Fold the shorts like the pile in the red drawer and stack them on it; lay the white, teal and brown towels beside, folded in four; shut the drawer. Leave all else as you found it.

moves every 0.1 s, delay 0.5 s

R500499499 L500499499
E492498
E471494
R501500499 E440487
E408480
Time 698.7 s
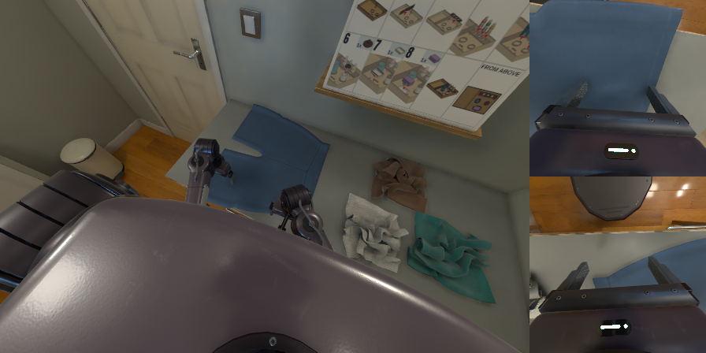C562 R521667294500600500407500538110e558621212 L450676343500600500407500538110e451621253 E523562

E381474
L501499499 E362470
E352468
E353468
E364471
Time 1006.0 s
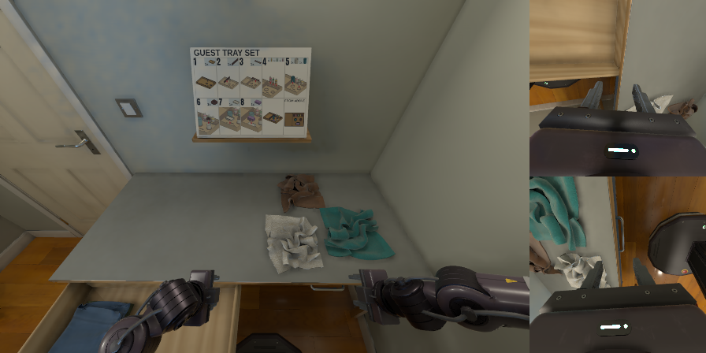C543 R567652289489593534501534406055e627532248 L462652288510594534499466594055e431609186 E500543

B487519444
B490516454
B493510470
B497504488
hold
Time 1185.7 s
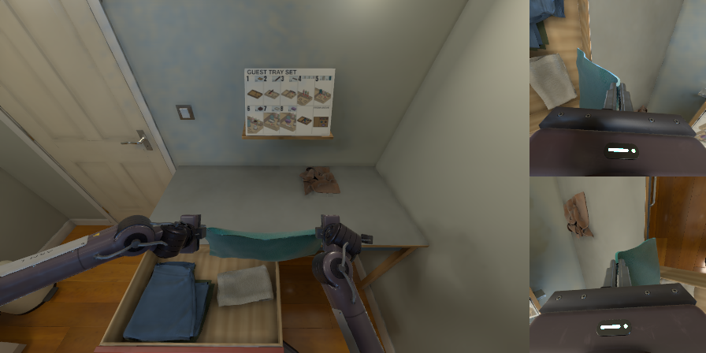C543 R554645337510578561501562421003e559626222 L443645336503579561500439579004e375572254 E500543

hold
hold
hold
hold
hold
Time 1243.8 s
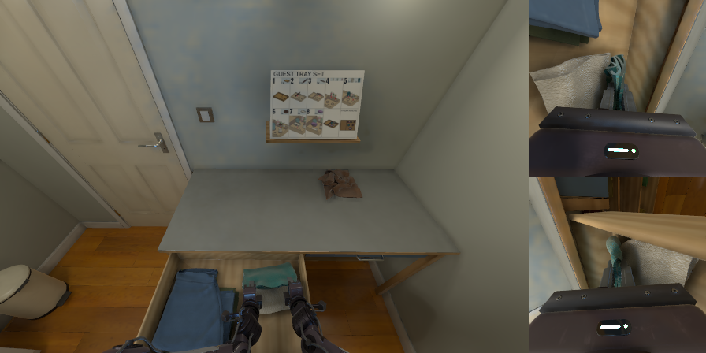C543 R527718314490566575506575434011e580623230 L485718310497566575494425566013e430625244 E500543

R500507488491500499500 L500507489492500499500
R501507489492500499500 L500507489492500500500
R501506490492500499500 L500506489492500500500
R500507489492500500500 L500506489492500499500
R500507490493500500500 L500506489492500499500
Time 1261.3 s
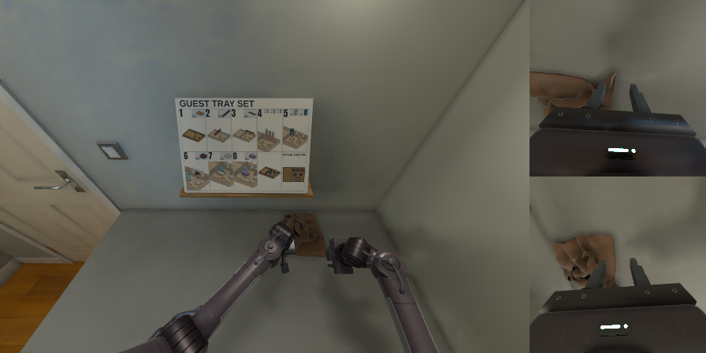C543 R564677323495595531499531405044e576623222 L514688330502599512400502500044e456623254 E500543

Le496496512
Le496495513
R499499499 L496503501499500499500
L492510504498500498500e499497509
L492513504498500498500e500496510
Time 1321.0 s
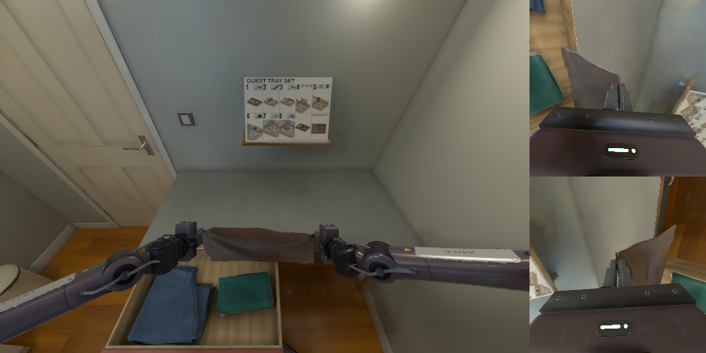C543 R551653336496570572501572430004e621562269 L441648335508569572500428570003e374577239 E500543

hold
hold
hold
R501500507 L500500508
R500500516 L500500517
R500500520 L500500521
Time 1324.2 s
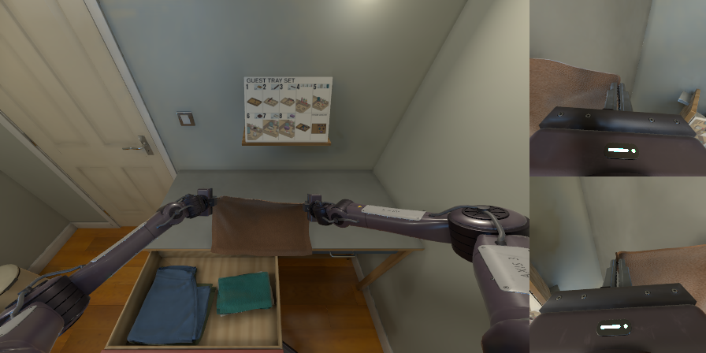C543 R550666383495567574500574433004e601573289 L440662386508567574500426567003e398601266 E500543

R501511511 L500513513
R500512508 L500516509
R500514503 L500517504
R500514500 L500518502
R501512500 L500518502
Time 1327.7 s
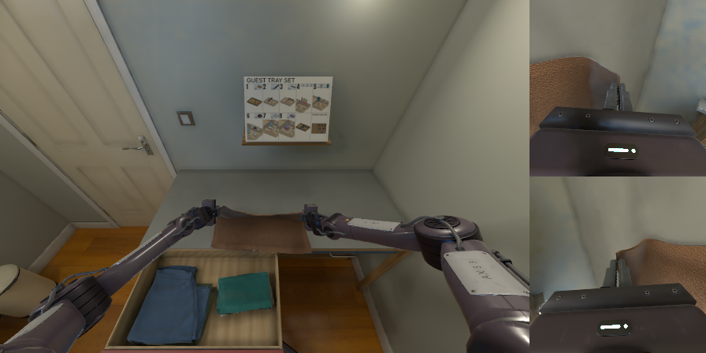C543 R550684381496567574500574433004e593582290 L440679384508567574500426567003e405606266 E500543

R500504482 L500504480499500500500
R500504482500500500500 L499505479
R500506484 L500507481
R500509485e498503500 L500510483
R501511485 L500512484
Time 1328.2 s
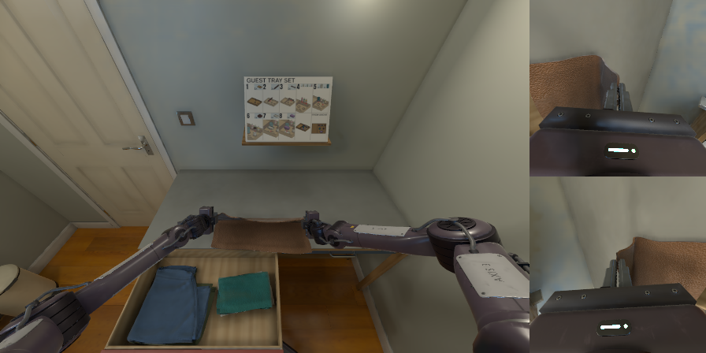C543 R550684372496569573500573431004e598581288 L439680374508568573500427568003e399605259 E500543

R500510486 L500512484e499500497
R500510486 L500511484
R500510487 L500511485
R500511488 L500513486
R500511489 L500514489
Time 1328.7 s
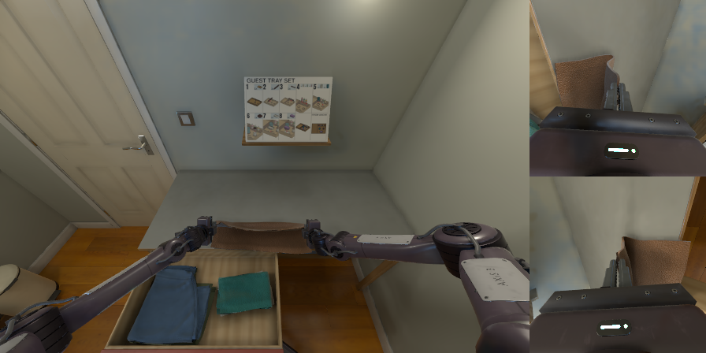C543 R550688363496569572501572431004e600582286 L439684364508569572499428569003e395605253 E500543

R500511490 L500514491
R501512491 L501514490
R501512491 L500515490
R500511491 L500514491
R500509493e497510495 L500511493
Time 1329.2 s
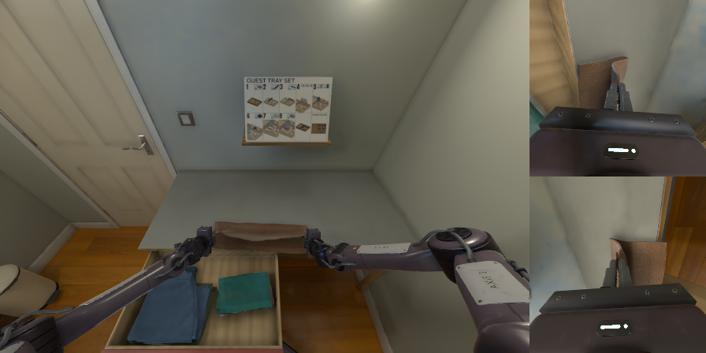C543 R550694356496569572501572431004e599585285 L439691356508569572500428569003e395606250 E500543

R500507496e498510494 L501510495
R501507497501500500500 L501509497501500500500
R500507498 L500508497
R500507497501500500500 L500509496
R500506497 L500508497501500500500
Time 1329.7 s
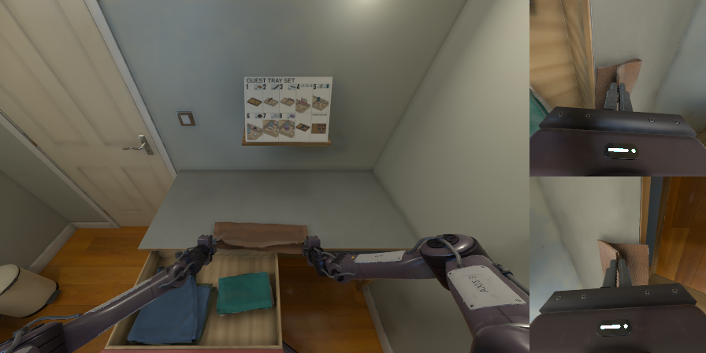C543 R550701351496569572501572431004e596590284 L439700351508569572500428569003e397608248 E500543

R500504498 L500505498
hold
hold
hold
hold
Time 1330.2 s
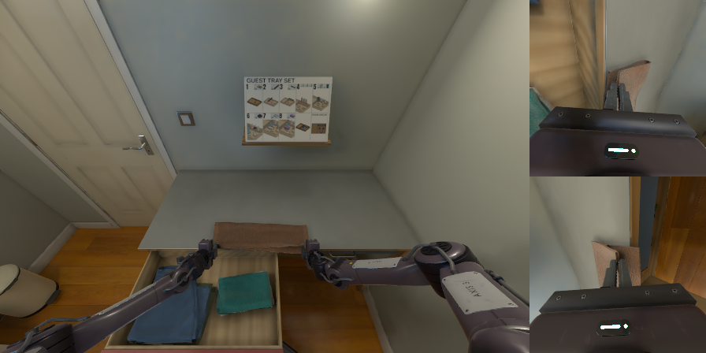C543 R550705350496568573501573432004e595594282 L439705349508568573500427569003e400611248 E500543

hold
L500499500
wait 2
L500499499
hold
R500499498
R500499495501500500500
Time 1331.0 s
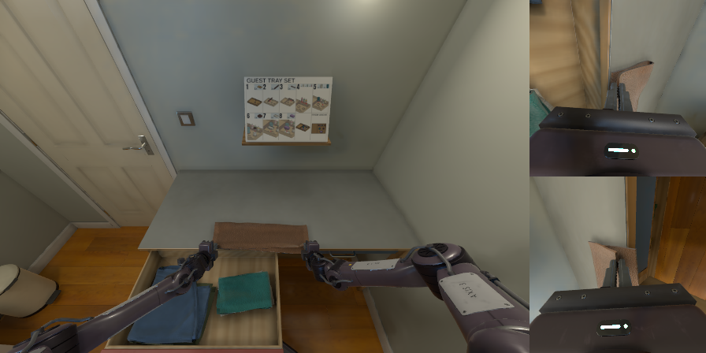C543 R550707350496568573501573432004e594595282 L439707349508568573500427568003e401611248 E500543

R501500492 L500499498501500500500
R501500490
R500500490501500500500 L501499498501500500500
R500500490 L501498498502500500500
R500500491501500501500
R500499494 L500499498
hold
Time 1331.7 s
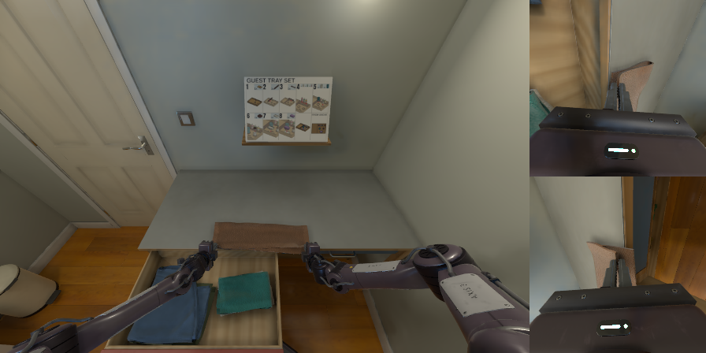C543 R550707347496568574501574432004e594595281 L439707349508568573499427568003e401611248 E500543

hold
hold
hold
hold
R500499500
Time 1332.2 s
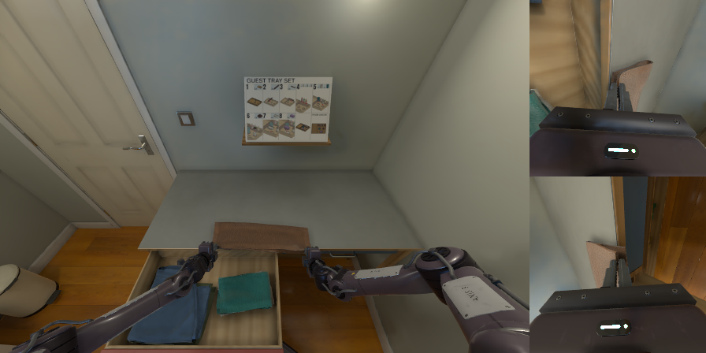C543 R550707344496567574500574433004e595596280 L440707349508566574499425567003e401612248 E500543

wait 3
R500498496 L501499500
R500498494500500499510 L501499500500500501510
R500499495501500499506 L501499499500500501507
L501499499500500500500
R500500499500500500500 L500499499
R500500499500500500495
hold
L500499499500500500497
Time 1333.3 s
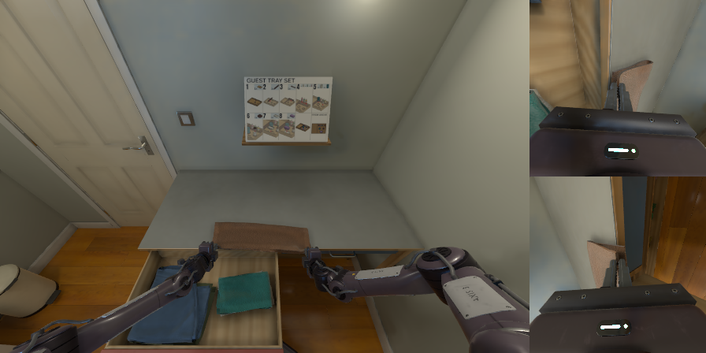C543 R550707343496567574501574433004e596595280 L440707349508567574500426567003e401612248 E500543

hold
R500499499 L500499499500500500506
hold
hold
hold
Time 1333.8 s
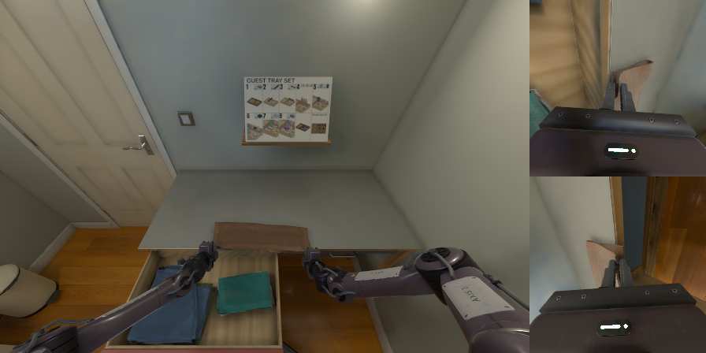C543 R550707342496567575501575433008e595596280 L440707349508567574500426567009e401612248 E500543

hold
L500499499500500500497
hold
hold
L501499499500500500508
hold
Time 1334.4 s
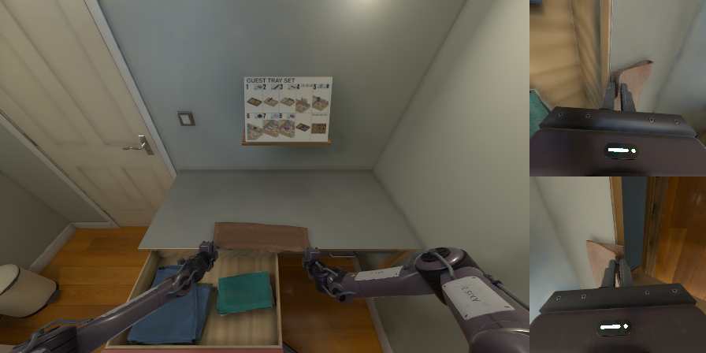C543 R550707342496567575501575433008e595596280 L440707349508567574500426567010e401612248 E500543

hold
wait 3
R500499499500500500510 L500499499501500500510
hold
L500500498
hold
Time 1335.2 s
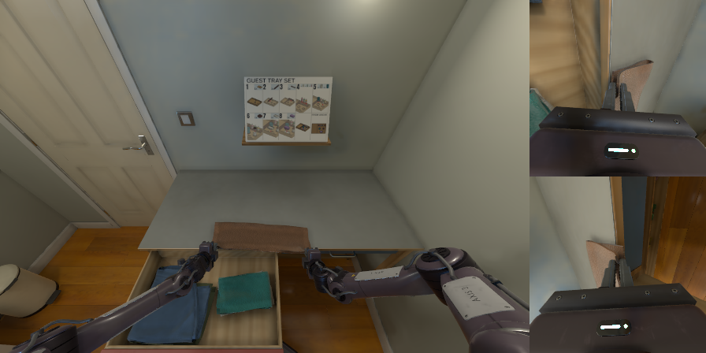C543 R550707342496567575501575433008e595596280 L440707349508567574500426567008e401612248 E500543

R501499499500500500509 L500499499500500500509
hold
R500499497 L500498498
R500495491e507501492 L499494491
R501490484e513501487 L498490484
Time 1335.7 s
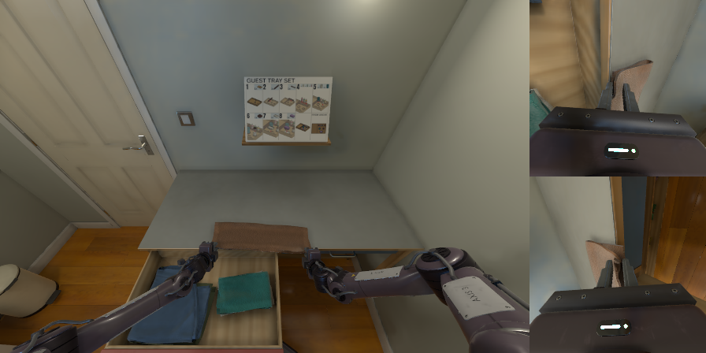C543 R550707342496567575501575433018e595596280 L440707349508566574500425567018e401612248 E500543

R502488481 L498488481
R502488483 L498489483499499500500
R503491488 L495493488497495497500
R504494494500500500503 L492496494495490494503
R506496496 L491498496493487494500
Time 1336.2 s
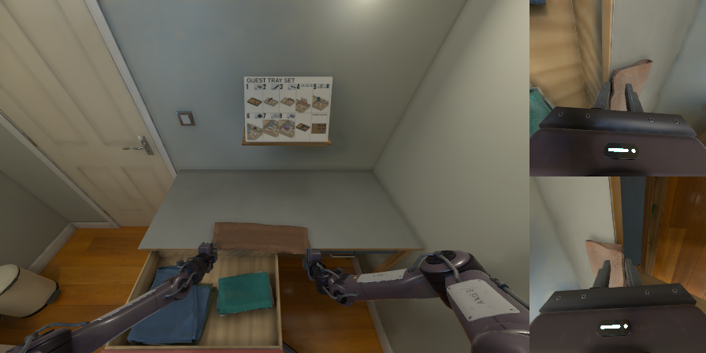C543 R550705339496567574501574433027e597596278 L440705346508567574500426567027e400611246 E500543

R506496495501500501505e506499494 L491497497493487494504
R506495495 L491497495494487494500
R506495494 L491497494494487494505
R505495495 L492497495493487493500
R506495495501500500503 L491497496493487493500
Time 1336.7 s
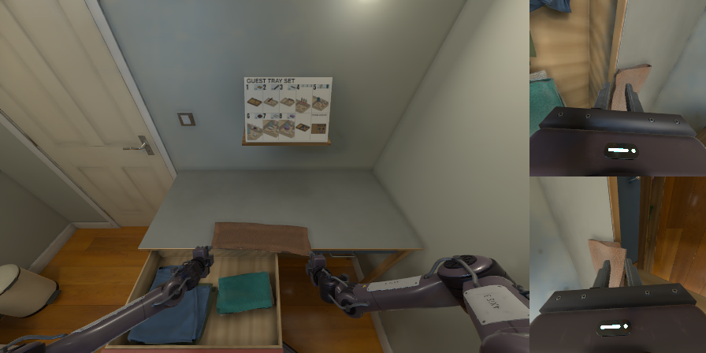C543 R552701334496567574501574433027e603593275 L437701340504570571488430570027e395608242 E500543

R506495495 L492497495493487494500
R505495495e506498494 L492497495494487494503
R506495495e507498493 L492497495494487494500
R506496494500499500504 L492497494493488494500
R505495495 L492497495493488493500
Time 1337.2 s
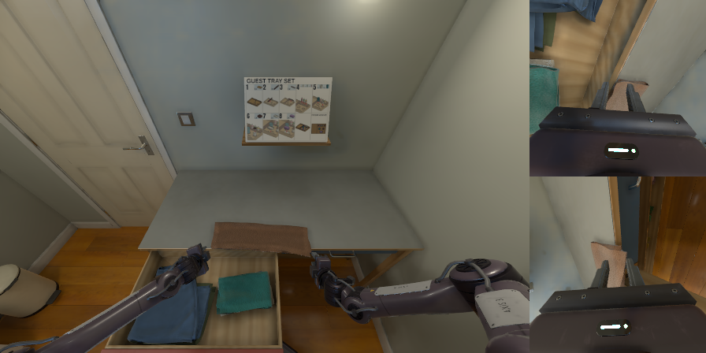C543 R555698331496566575500575434035e606592273 L432700338497579561462443572032e394607240 E500543

R506495496501500500500 L492497495493487493503
R506495495 L492498494493487494500
R506496494500500500503e505498493 L492497495494487494500
R506495495 L493497495494487494500
R506495495501500500500 L493497494493487494503
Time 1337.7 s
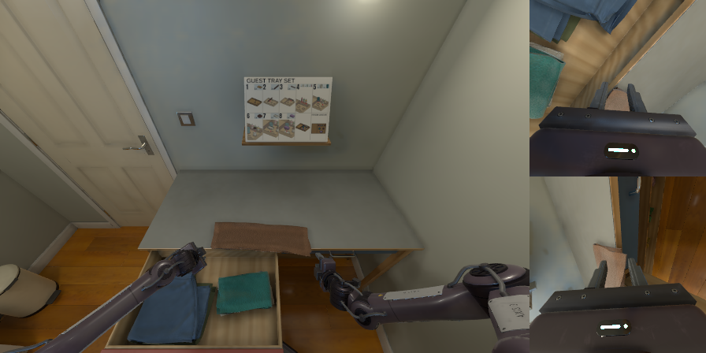C543 R558696329495566575501575434039e610590270 L427698335493587549438458566035e394608237 E500543

R505495495 L493497495493487493500
R505495495500500500503 L492497495493487493500
R505495495 L493496495493488494500
R506495495501499500500e506498493 L493496495493488494500e509506509
R506495495 L493496496494487494500
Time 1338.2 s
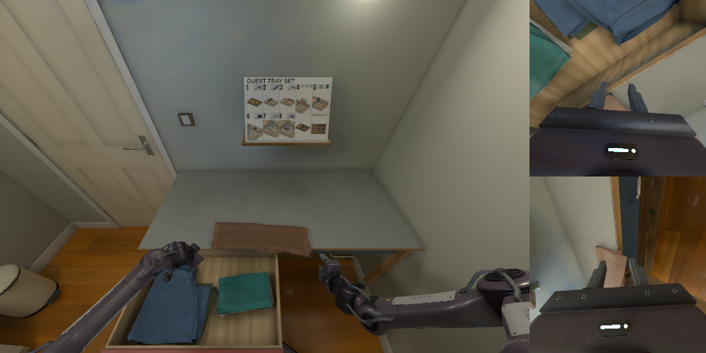C543 R561694326495565576501576435042e613589267 L423698333494593536419474552041e398611236 E500543

R506495495500500500504 L492497495494487494504
R505495495 L494497495493487493500
R505496495501500500500 L493496495493487493505
R506496495 L493496495493487494500
R506495495 L494497495494488494500
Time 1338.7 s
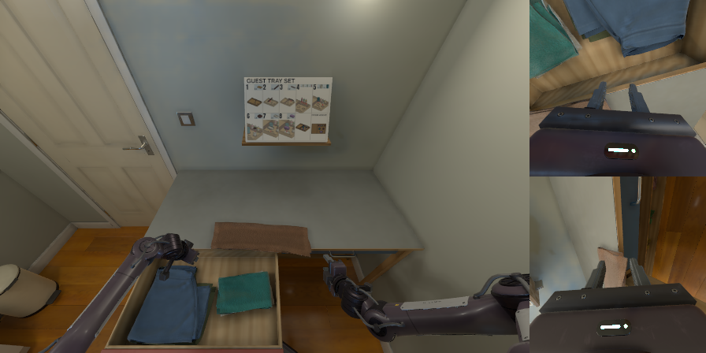C543 R564691324495565576501576435045e615586264 L419696330499597522406491532041e404615238 E500543

L497498497496493496500
L499499498
hold
hold
R500499498
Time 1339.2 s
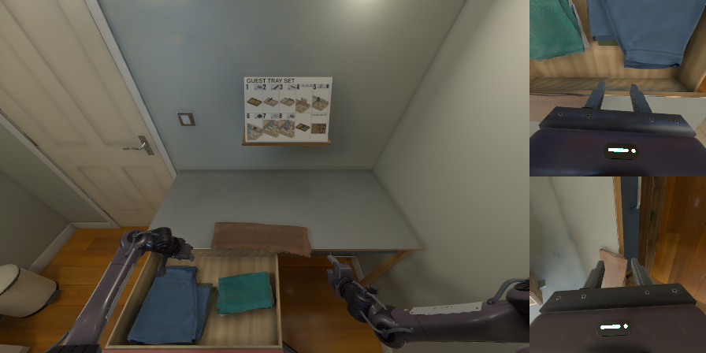C543 R568689322495564577501577436049e618584262 L415694328507599510400506508046e409618243 E500543

hold
hold
hold
B503498500
B510494500
B521488500
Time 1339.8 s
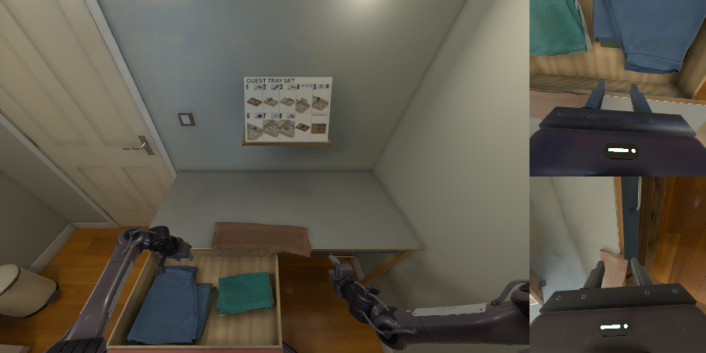C543 R568688321495564577501577436049e619584261 L414694327509599508400509504046e411618245 E500543

B531482500
B539477500
B544474500
B545473500
B543474500
B539477500
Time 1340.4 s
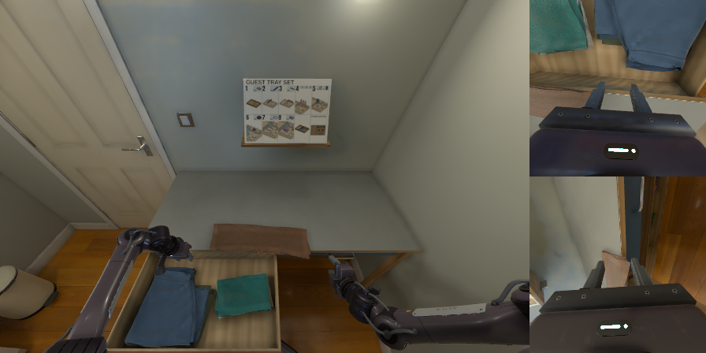C543 R569688323495564577501577436049e620584263 L415694329509599509400509504046e412618248 E500543

B533481500
B524486500
B514492500
hold
R498498497
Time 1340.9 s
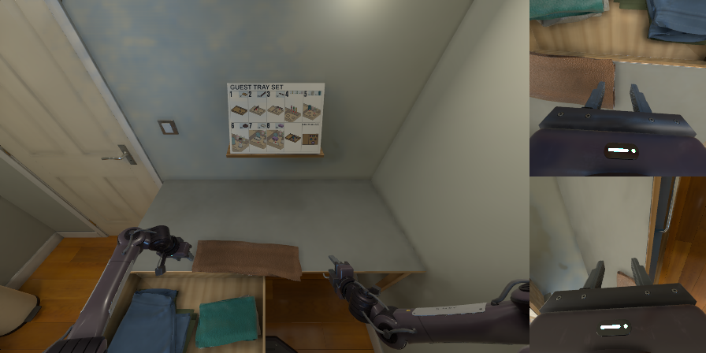C543 R568688321495564577501577436049e618583260 L414694327509599508400509504046e410618245 E500543

hold
hold
hold
hold
hold
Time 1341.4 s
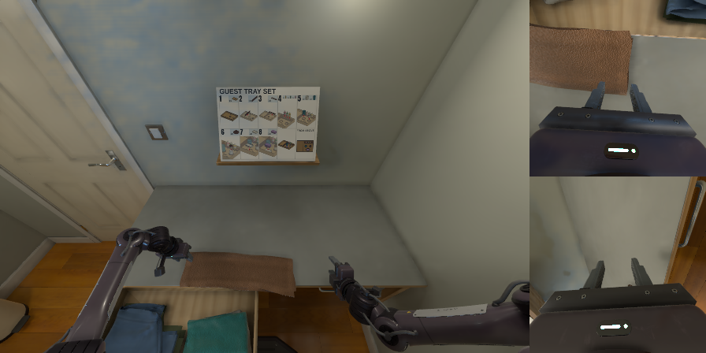C543 R568688320494564576501577436049e618583259 L414694326509599508400508504046e409618243 E500543

hold
hold
hold
L500507497499500500500
L500514496497500500500
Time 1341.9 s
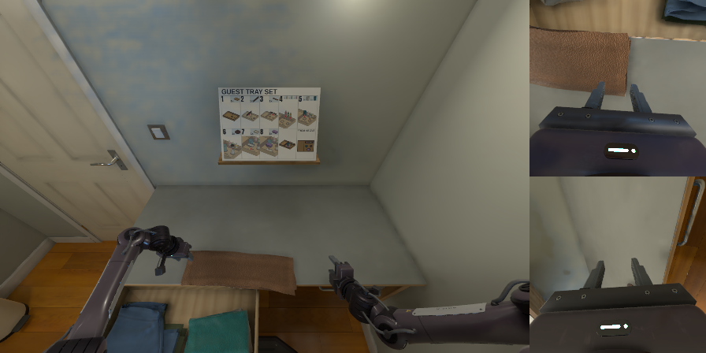C543 R568688322495564577501577436049e619584261 L414694328509599508400509504046e410618246 E500543

L500516495497500500500
R500499500 L499515495497500500500
L499509496
hold
hold
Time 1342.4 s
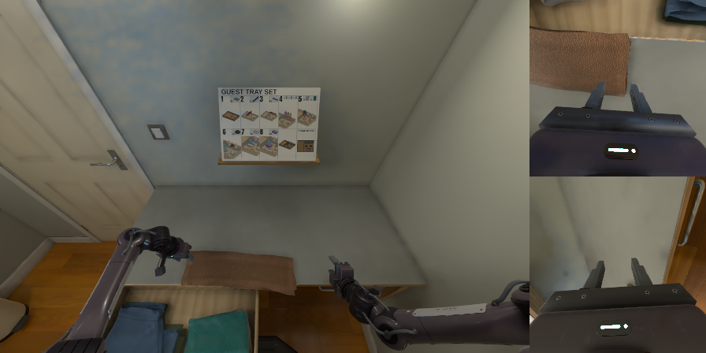C543 R568688321495564577501577436049e619584261 L414695327509599507400509504046e411618246 E500543

hold
L500504499
L500509498499499500500
L499511497498499500500
L499510498
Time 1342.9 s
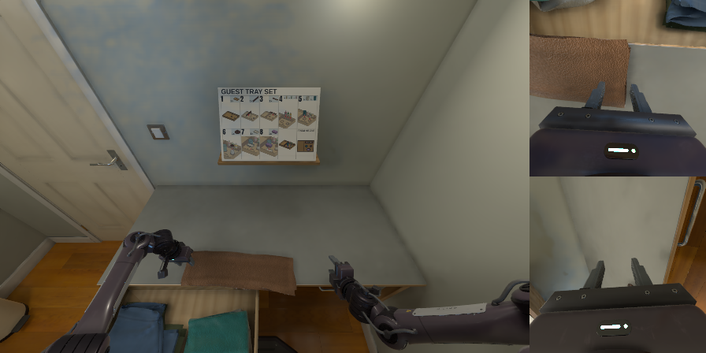C543 R568688321495564577501577436049e619583261 L414702325509600503400509503046e411618247 E500543

L499510498499500500500
L499509497
L500505498499500500500
hold
hold
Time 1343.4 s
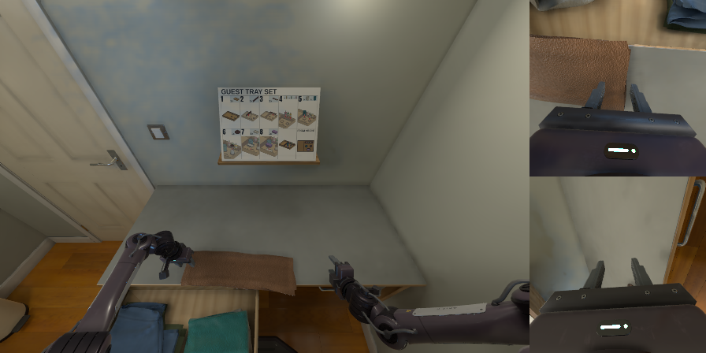C543 R568688321495564577501577436049e619583261 L414705325509600502400509502046e411617249 E500543

L500500498
hold
L500501499
L500502499
L501503499
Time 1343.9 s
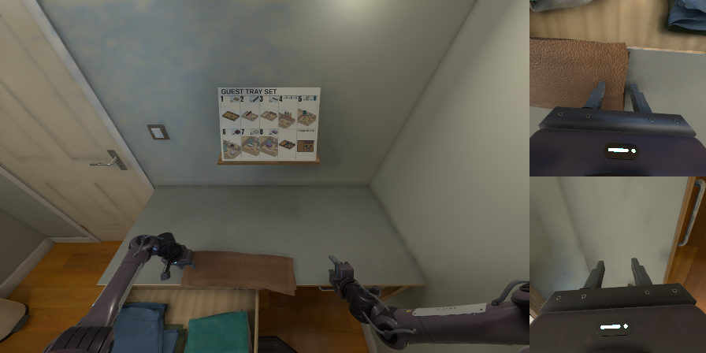C543 R568688321495564577501577436049e619584261 L414709325509600500400509502046e412617250 E500543

L501503499
L500502499
L501502499
hold
L500502499
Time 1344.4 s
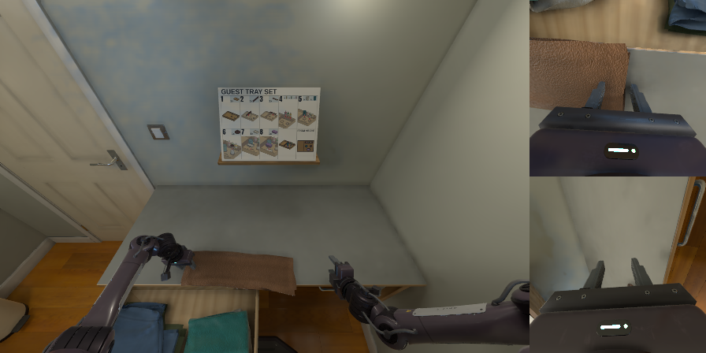C543 R568688321495564577501577436049e619584261 L414710324509600500400509502046e412617250 E500543

L500503499
hold
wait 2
L501502499
L501502499500500501485
hold
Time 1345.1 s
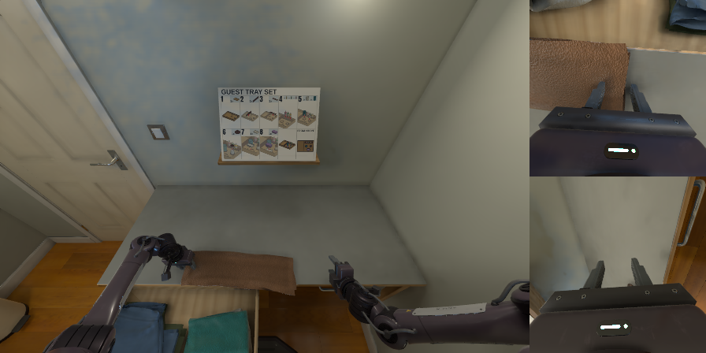C543 R568688322495564577501577436049e618584261 L413710325509600500400509502046e412617251 E500543

hold
hold
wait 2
L497503498500500501490
L497503498500500501490
L496503498500499501490
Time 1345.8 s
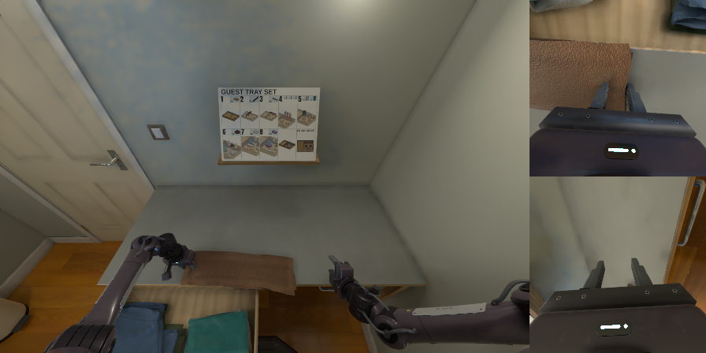C543 R568688322495564577501577436049e618584261 L414710325510600500400510503032e412617251 E500543

L496503498500499501490
L496503498500500501490
hold
L496504497500500502492
L499500499500500500500
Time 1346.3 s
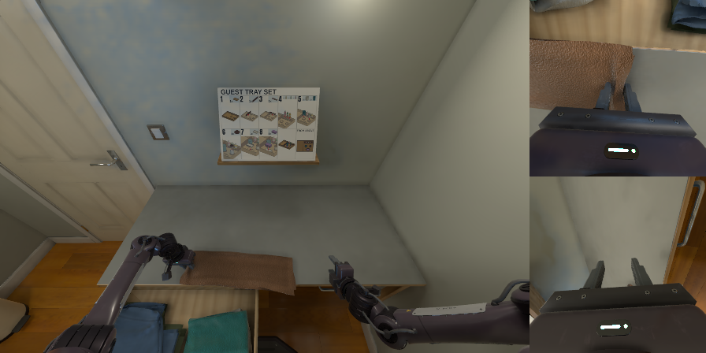C543 R568688322495564577501577436049e618584261 L414710325510600500401510503023e412617251 E500543

L499500499500500499504
L498501499500500500500
hold
hold
L500501499500500501497
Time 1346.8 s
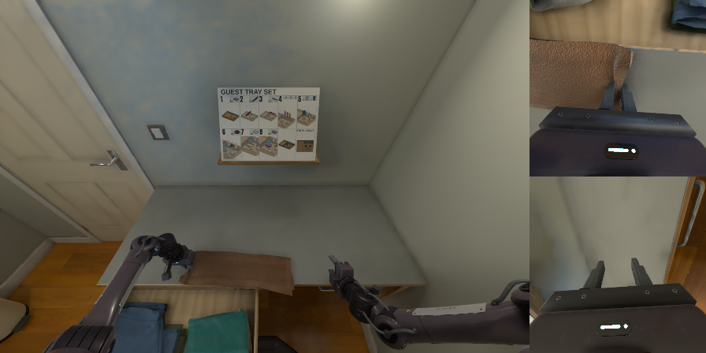C543 R568688322495564577501577436049e618584261 L414710325510600500401510503011e411617251 E500543

hold
L500500499500500500492
L500501499500500500492
L499501499500500500494
L499500499500500500495
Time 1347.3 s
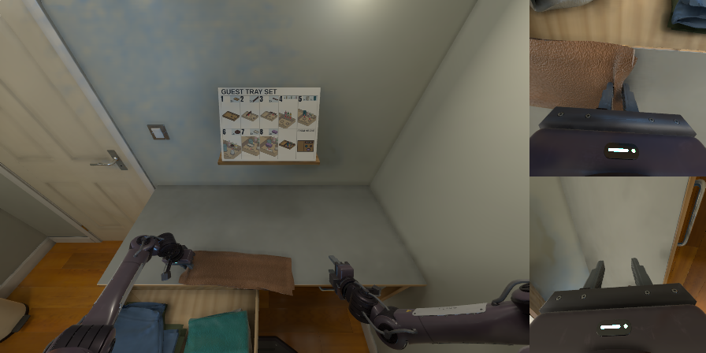C543 R568688322495564577501577436049e619583261 L414710325511599500401511503016e412617251 E500543

L498501499500500501495
hold
hold
hold
hold
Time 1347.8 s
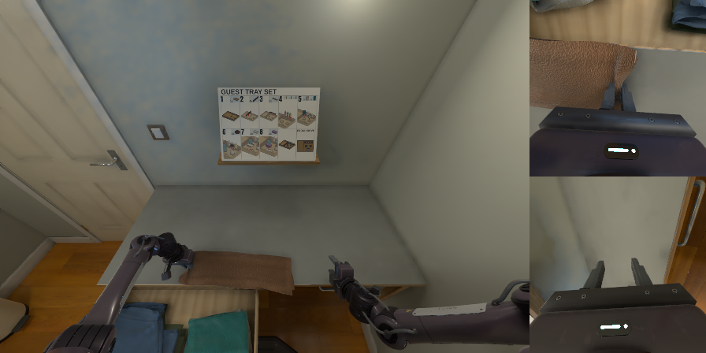C543 R568688322495564577501577436049e618583261 L414710325511599500401511503010e412617251 E500543

hold
L500492499
L502483498501500502500
L503479498
L503479498500500502500
L504479498
L504479499500500502500
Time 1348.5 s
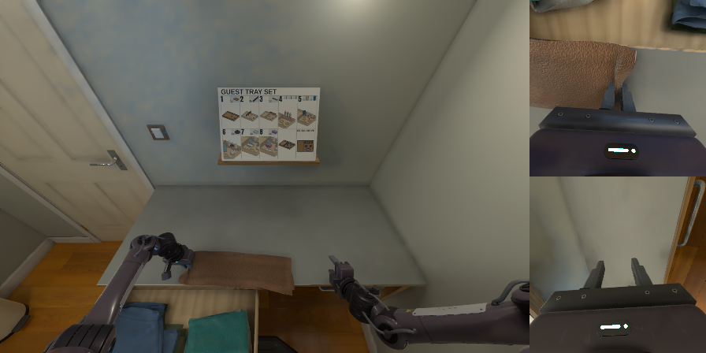C543 R568688322495564577501577436049e618584261 L414709325510599500401510503010e412617251 E500543

L503479499
L505480499499500502500
L513483498
L521485500501500501500e494495507
L522486499501500501500e470482512
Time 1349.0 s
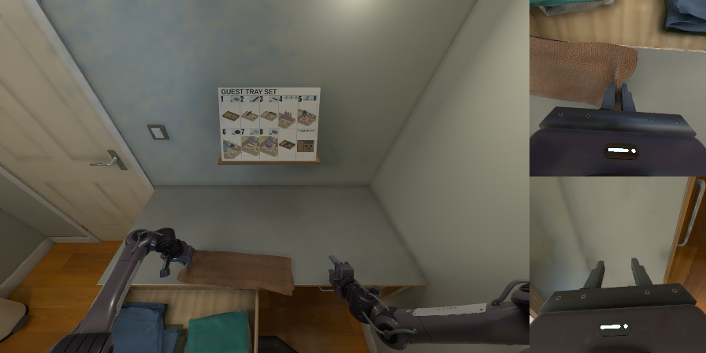C543 R568688321495564577501577436049e619583261 L417698324507600501400507503010e412618248 E500543

L520488497499500501500e466477516
L520490496499500501500e475478518
L522488497e481479519
L523487496500501501500e485479521
L524486496e489480523
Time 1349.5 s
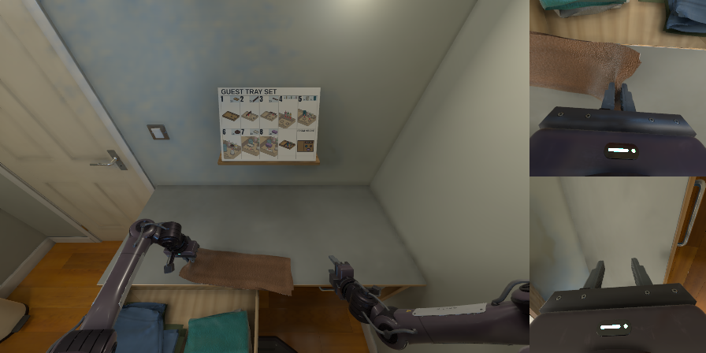C543 R568688321495564577501577436049e618584261 L424688325504600501400504503010e413618249 E500543

L525486497e494481525
L525486498500500501500e498482526
L524486498e501482526
L524486497499501501500e503482526
L518489497e504486521
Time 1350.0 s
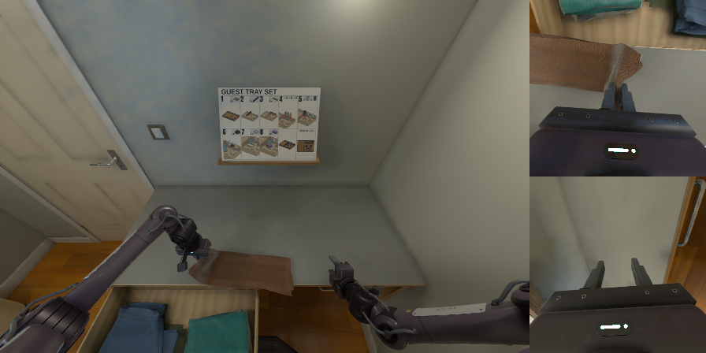C543 R568688321495564577501577436049e619584261 L436682323502600501400502504010e399606258 E500543

L508495498e503494510
Le502499503
hold
hold
hold
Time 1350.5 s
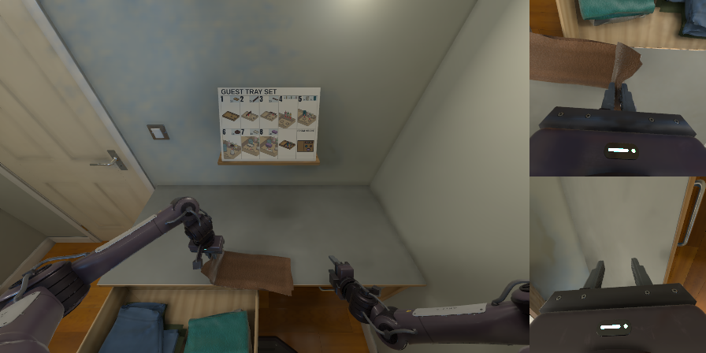C543 R568688321495564577501577436049e619583261 L450674323500600500400500504010e397596271 E500543

hold
hold
hold
hold
L512501498e506497510
L524503497e512494518
